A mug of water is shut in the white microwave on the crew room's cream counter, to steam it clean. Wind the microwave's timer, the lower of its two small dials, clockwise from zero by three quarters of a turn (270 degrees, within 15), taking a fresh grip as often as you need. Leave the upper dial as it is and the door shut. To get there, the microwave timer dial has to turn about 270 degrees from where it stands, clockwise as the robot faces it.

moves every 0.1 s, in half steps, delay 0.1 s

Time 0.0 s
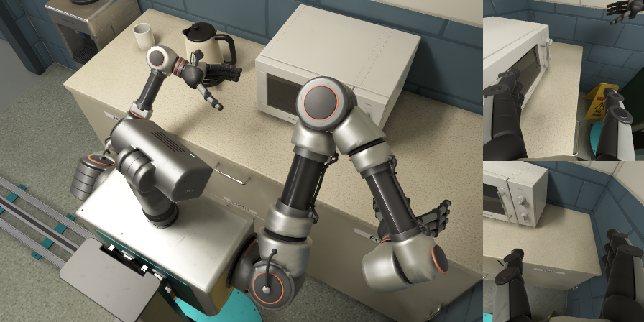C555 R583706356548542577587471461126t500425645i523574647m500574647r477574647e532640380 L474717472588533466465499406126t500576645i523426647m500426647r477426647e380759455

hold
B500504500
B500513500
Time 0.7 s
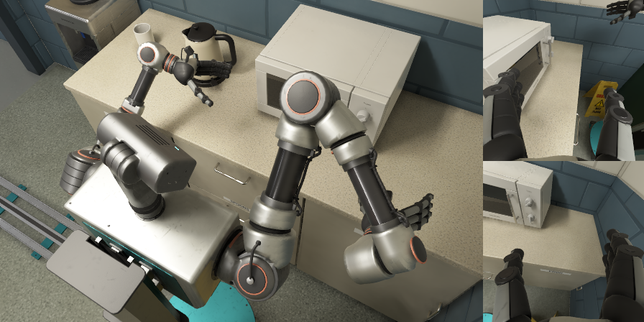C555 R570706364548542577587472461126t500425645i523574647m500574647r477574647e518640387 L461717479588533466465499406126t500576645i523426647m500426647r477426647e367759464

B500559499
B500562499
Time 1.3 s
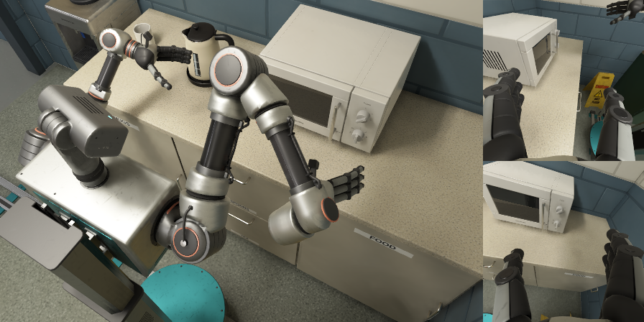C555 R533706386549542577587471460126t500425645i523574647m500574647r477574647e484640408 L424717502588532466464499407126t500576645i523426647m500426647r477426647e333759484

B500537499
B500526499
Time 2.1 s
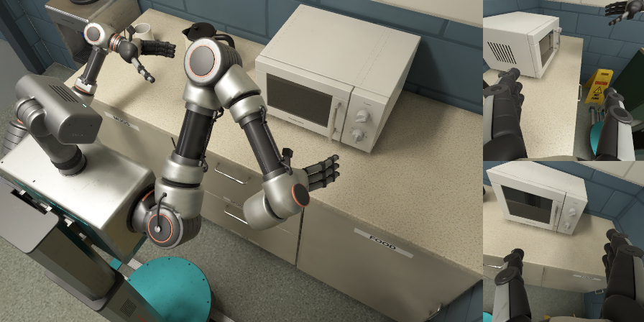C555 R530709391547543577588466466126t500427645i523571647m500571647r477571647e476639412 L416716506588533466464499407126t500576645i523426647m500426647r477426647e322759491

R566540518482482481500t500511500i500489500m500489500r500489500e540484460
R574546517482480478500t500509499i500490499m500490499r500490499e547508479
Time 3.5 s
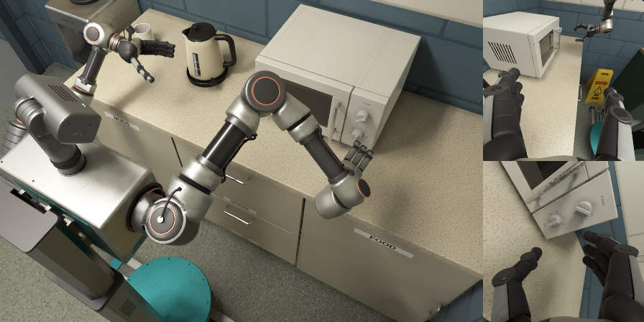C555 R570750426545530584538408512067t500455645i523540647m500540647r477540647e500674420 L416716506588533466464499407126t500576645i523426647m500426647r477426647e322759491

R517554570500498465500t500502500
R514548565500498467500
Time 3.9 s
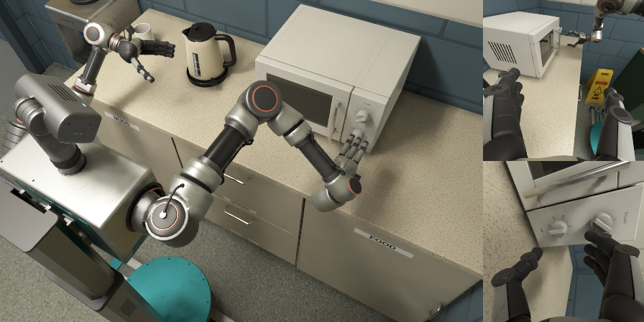C555 R573759440549519585516402513066t500457645i523541647m500541647r477541647e497688427 L416717507588533466464499407126t500576645i523426647m500426647r477426647e322759491

R504522528500500486500
R500512514
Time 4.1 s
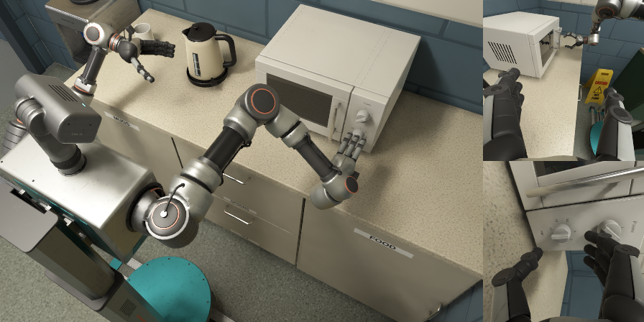C555 R574761442550517585513402513066t500457645i523541647m500541647r477541647e496692428 L416717507588533466464499407126t500576645i523426647m500426647r477426647e322759491

hold
R500500500
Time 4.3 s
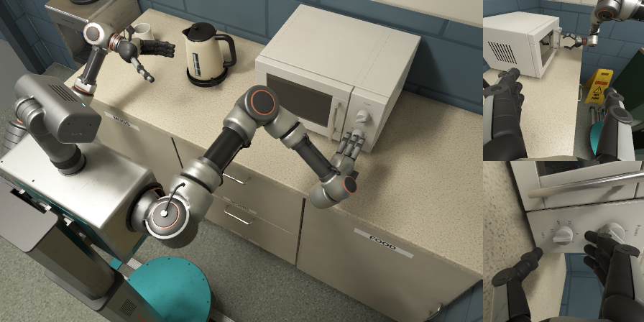C555 R573761442550517585512402512066t500457645i523541647m500541647r477541647e496692428 L416717507588533466464499407126t500576645i523426647m500426647r477426647e322759491

hold
R502500504t500503500i500497500m500497500r500497500
R509504522500500497500t500505500i500495500m500495500r500495500e500500500
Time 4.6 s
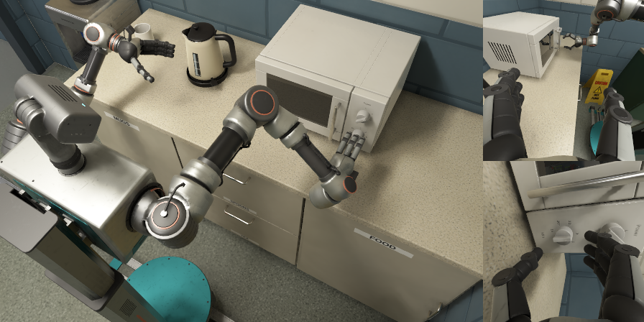C555 R574762443550517585512402512066t500457645i523540647m500541647r477541647e496692428 L416717507588533466464499407126t500576645i523426647m500426647r477426647e322759491

R518508539e499504501
R523508543500502500500t500505500i500495500m500495500r500495500e497506503
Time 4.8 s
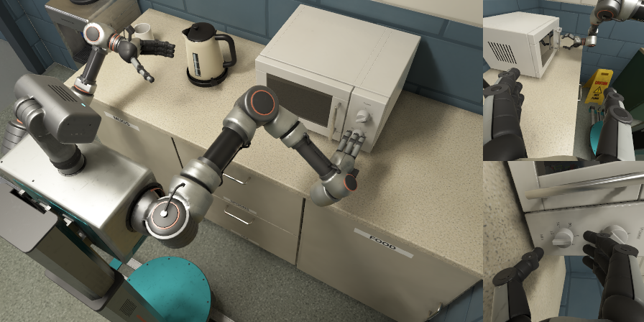C555 R576763448551516585511401512058t500461645i523537647m500537647r477537647e496693428 L416717507588533466464499407126t500576645i523426647m500426647r477426647e322759491

R521508542500502500500t500505500i500495500m500495500r500495500e496510504
R518506531t500501500i500499500m500499500r500499500e499506501
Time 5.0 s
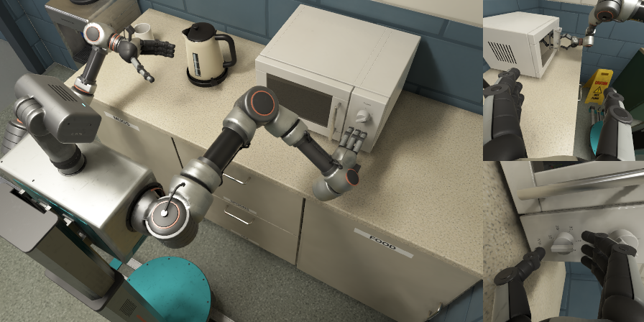C555 R578763452551516585511401512055t500462645i523535647m500535647r477535647e496694429 L416717507588533466464499407126t500576645i523426647m500426647r477426647e322759491

R511504518t500512498i500494499m500494499r500494499
R504502507t500502500i500499500m500499500r500499500
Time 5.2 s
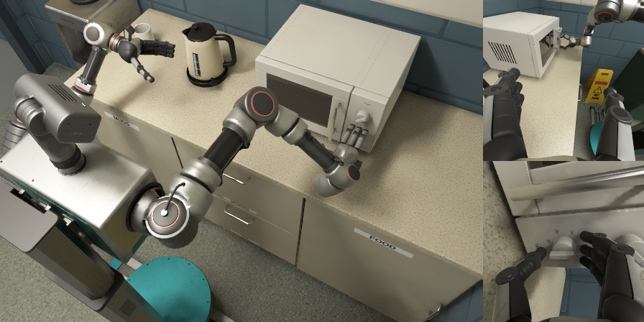C555 R579764454551516584511401512052t500464645i523534646m500534646r477534646e496694429 L416717507588533466464499407126t500576645i523426647m500426647r477426647e322759491

Rt500510498i500494499m500494499r500494499
Rt500498501i500501501m500501501r500501501
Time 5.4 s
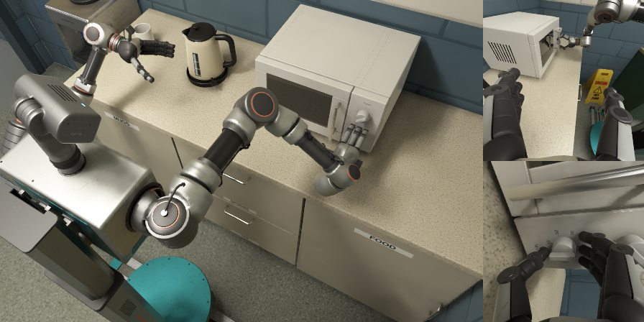C555 R579764454551516584511401512043t500470644i523530646m500530646r477530646e496694429 L416717507588533466464499407126t500576645i523426647m500426647r477426647e322759491

hold
Rt500501501i500499501m500498501r500498501
Rt500508500i500493500m500492500r500492500
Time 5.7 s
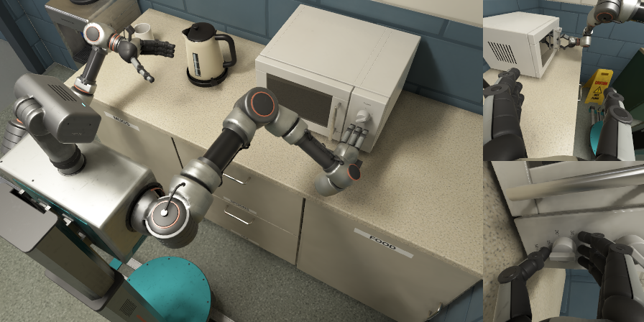C555 R579764454551516584511401512046t500468645i523531646m500531647r477531647e496694429 L416717507588533466464499407126t500576645i523426647m500426647r477426647e322759491

Rt500512500i500488500m500488500r500488500
Rt500512500i500488500m500488500r500487500
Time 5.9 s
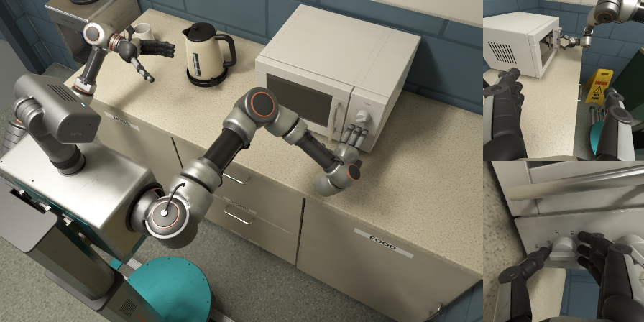C555 R579764454551516584511401512038t500471645i523528647m500527647r477527647e496694429 L416716506588533466464499407126t500576645i523426647m500426647r477426647e322759491

R501500501500500503500t500501500m500499500r500493500
Rt500516494i500495498m500490497r500495498
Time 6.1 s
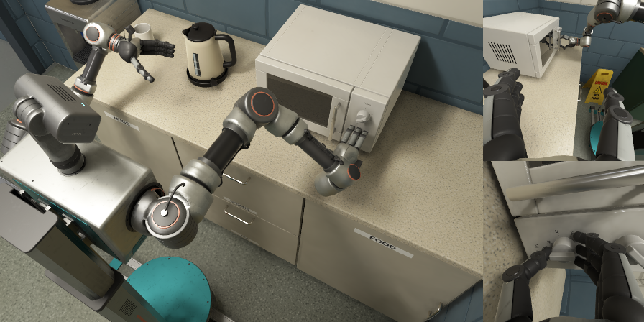C555 R579764454551516584512401512035t500473646i523519647m500526648r477519647e496694429 L416716506588533466464499407126t500576645i523426647m500426647r477426647e322759491

R503500503501500501500t500533484i500489495m500481493r500488494
Rt500544473i500483491m500473489r500482490
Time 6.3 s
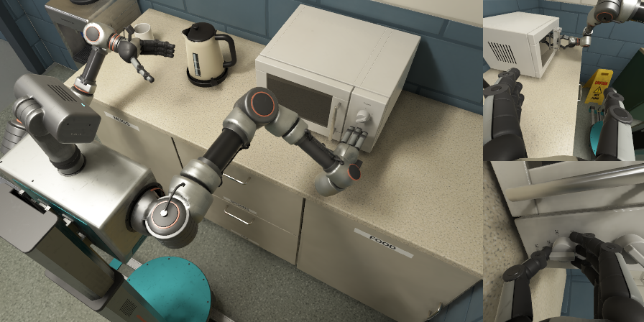C555 R579764454551516585512401511033t500475645i523516645m500526647r477515645e496694428 L416717507588533466464499407126t500576645i523426647m500426647r477426647e322759491

R501498501502502504500t500541475i500486493r500485493
R500496500512504519500t500542474i500489496m500467488r500483493
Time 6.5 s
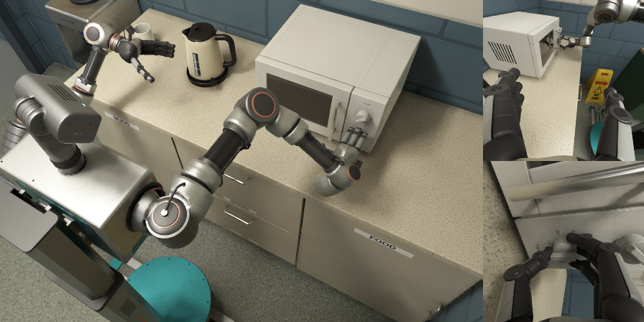C555 R579764454551516584513401510032t500478644i523507640m500527646r477515644e496694428 L416717507588533466464499407126t500576645i523426647m500426647r477426647e322759491

R500494500524508539500t500541475i500497500r500482493e511486491
R500494500538512562500i500499501r500481492e504486496
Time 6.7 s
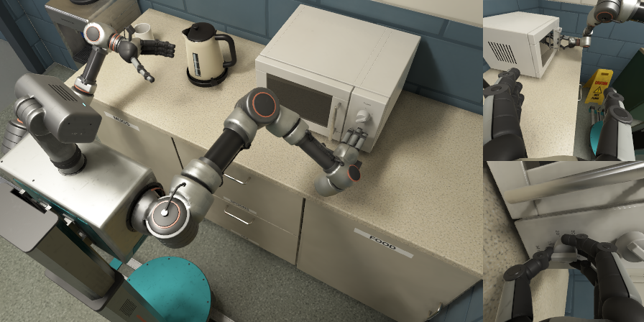C555 R579764454551515584527404501032t500478644i523505640m500527646r477515644e497693427 L416717507588533466464499407126t500576645i523426647m500426647r477426647e322759491

R501494499548514580500m500466488e504488496
R503494500553516587500e504490496
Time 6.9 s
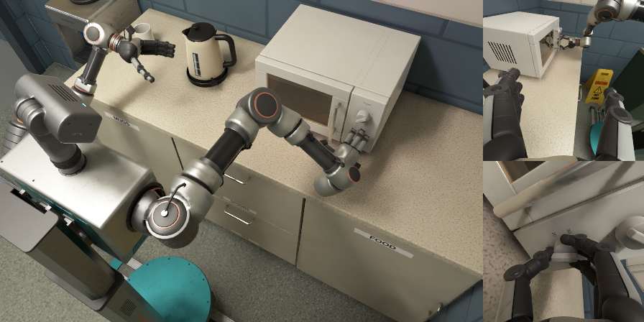C555 R579764455551515585554417482032t500478644i523505640m500528647r477515645e498692427 L416717507588533466464499407126t500576645i523426647m500426647r477426647e322759491

R503496500553516590500e503492497
R504496498553518590500e499498501
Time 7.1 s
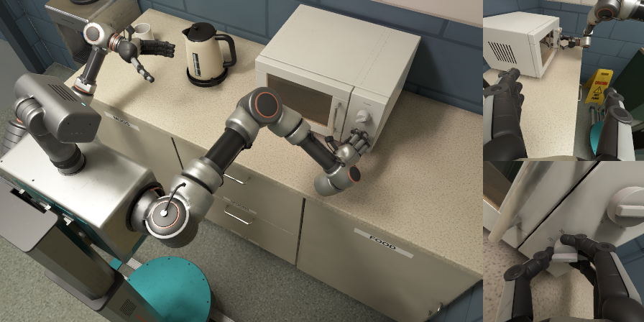C555 R579764455551516585576445465031t500479643i523505640m500528647r477515645e498692427 L416717507588533466464499407126t500576645i523426647m500426647r477426647e322759491

R506498497554518589500t500538476i500500501m500464486e500498500
R506500497554518589500e503496497
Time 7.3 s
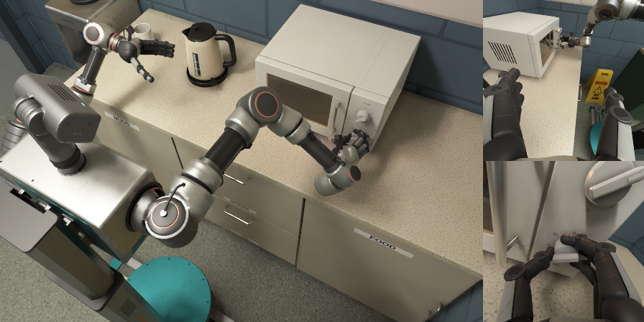C555 R579764455550516585585472455031t500480643i523505640m500529648r477516645e498692427 L416717507588533466464499407126t500576645i523426647m500426647r477426647e322759491

R506500497554520592500t500537478m500462485r500479490e503492497
R507502496554520592500e500498500
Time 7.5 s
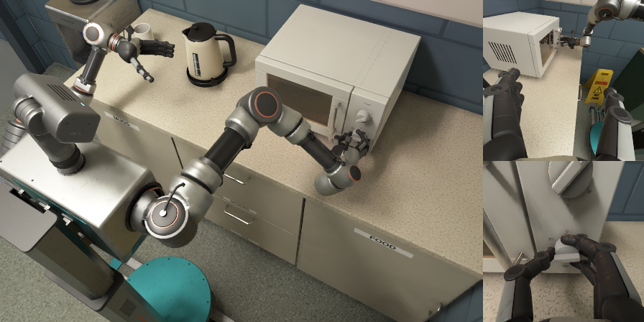C555 R579763455550515585585511448031t500481642i523506641m500530648r477516646e498691426 L415717507588532466464499407126t500576645i523426647m500426647r477426647e322759491

R507506496553520590500t500535480m500461484r500477489e499502501
R506508497551518592500e500500500
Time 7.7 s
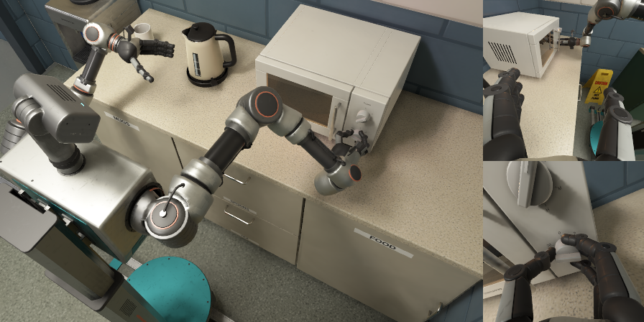C555 R579763455550515585566557451030t500482641i523506641m500530648r477517646e498691426 L415717506588532466464499407126t500576645i523426647m500426647r477426647e322759491

R504508496551518592500e501496499
R503510497551520592500e501494499
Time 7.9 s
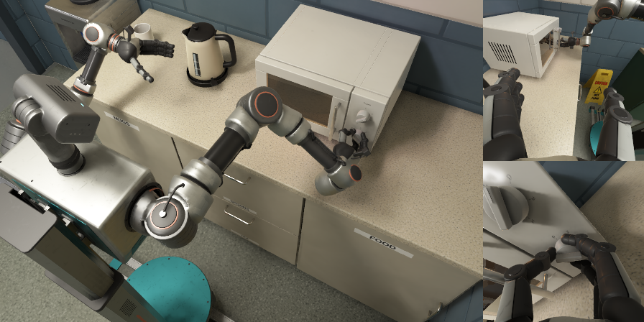C555 R579762455550515585546579459030t500482641i523506642m500530648r477517646e499691426 L415716506588532466464499407126t500576645i523426647m500426647r477426647e322759491

R501512499551520592500t500533482m500460483r500476488e497502503
R500512500551518592500e496506504
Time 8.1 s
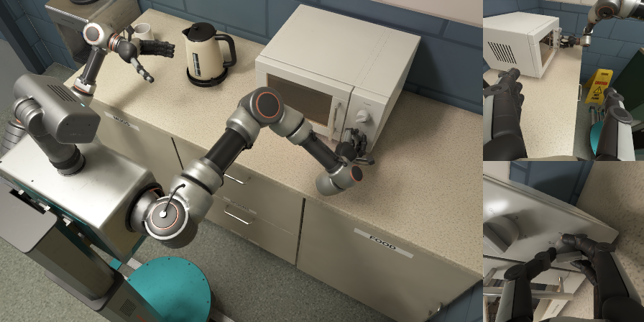C555 R580762454551514585506598480030t500482641i523506642m500530649r477517646e499691426 L416716506588533466464499407126t500576645i523426647m500426647r477426647e322759491

R499512501551518592500e499502501
R496512502553518593500e500498500
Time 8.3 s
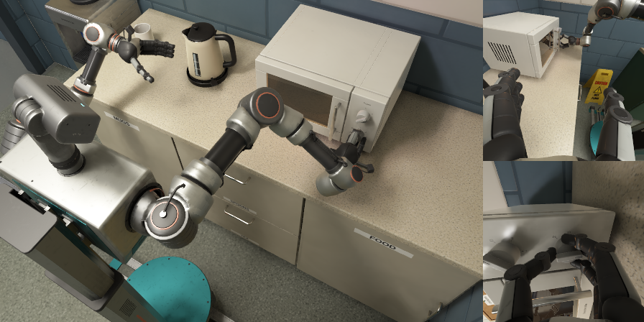C555 R580762454551514585480598495030t500482641i523506642m500530648r477516646e499691426 L416716506588533466464499407126t500576645i523426647m500426647r477426647e322759491

R494510503553516593500e500498500
R495508506551516592500e492500506
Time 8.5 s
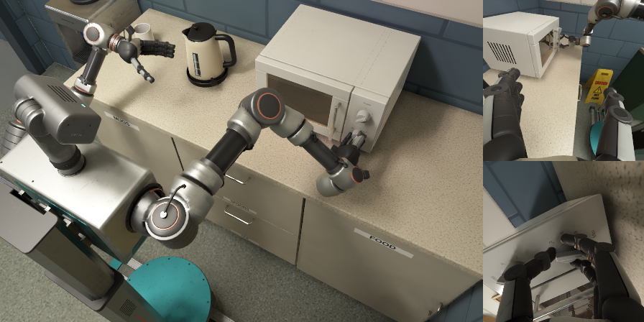C555 R581763453550514585442578521030t500481642i523505642m500529648r477516645e500691425 L416716506588533466464499407126t500576645i523426647m500426647r477426647e322759491

R493506507551518592500e492498506
R492504509551518592500e494492503
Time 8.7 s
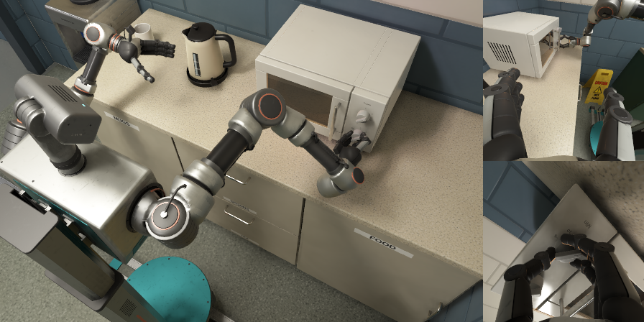C555 R581763453550515585425557534030t500481642i523505642m500529648r477516645e500691425 L416716506588533466464499407126t500576645i523426647m500426647r477426647e322760491

R493502507550518587500e512476487
R495500509539514569500t500537479i500502500m500463483r500479490e519468480
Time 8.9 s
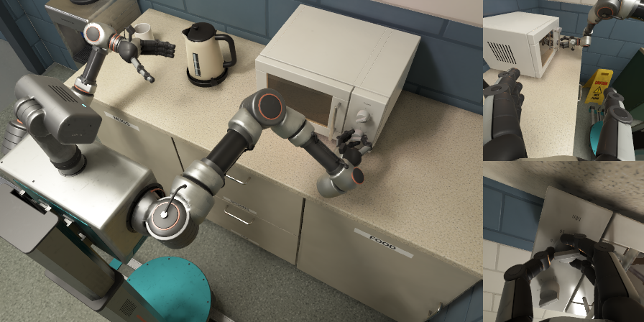C555 R580764453550515585414521547031t500479643i523504642m500527648r477515644e502690424 L416716506588533466464499407126t500576645i523426647m500426647r477426647e322759491

R495498509526510546500e514470483
R496498510511506524500
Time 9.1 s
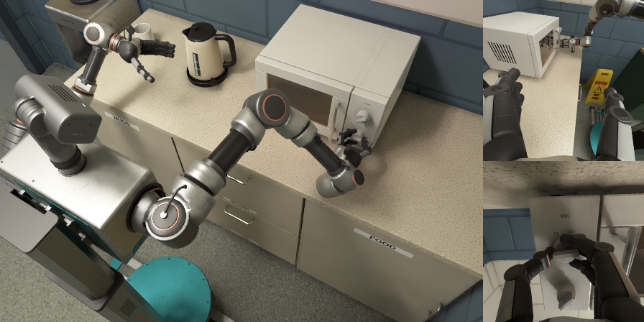C555 R580764453550515585414495551031t500478644i523504641m500527648r477515644e504687421 L416716506588533466464499407126t500576645i523426647m500426647r477426647e322759491

R496498510502502510500t500539477i500504502m500465484r500480492
hold
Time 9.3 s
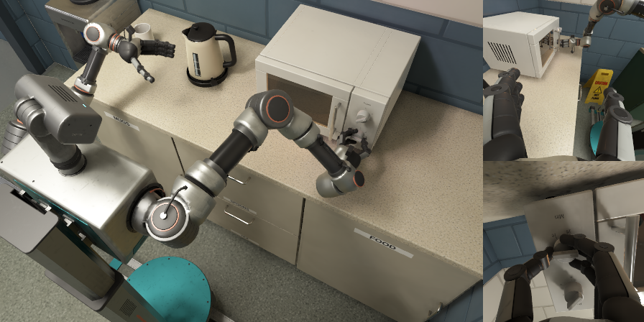C555 R580764453550515585416488552031t500478644i523504641m500527647r477515644e505687421 L416716506588533466464499407126t500576645i523426647m500426647r477426647e322759491

hold
R496496507t500527487i500503501m500476491r500487495
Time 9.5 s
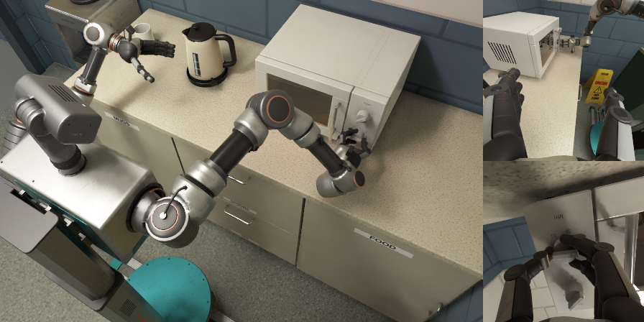C555 R580764453550515585416487552031t500478644i523504641m500527647r477515644e505687421 L416716506588533466464499407126t500576645i523426647m500426647r477426647e322759491

R495496506t500507498i500501500m500494499r500497499
R493496504t500499500m500501500r500501500
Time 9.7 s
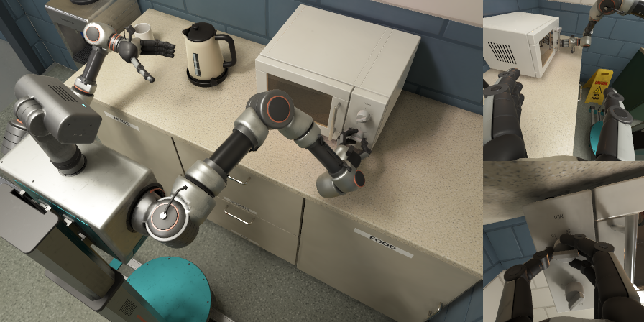C555 R580764453550515585416487552031t500478644i523504641m500527647r477515644e505687421 L416716506588533466464499407126t500576645i523426647m500426647r477426647e322759491

R490496499t500499500i500502500m500501500r500502500
R482492484t500499500i500503501m500502500r500503500
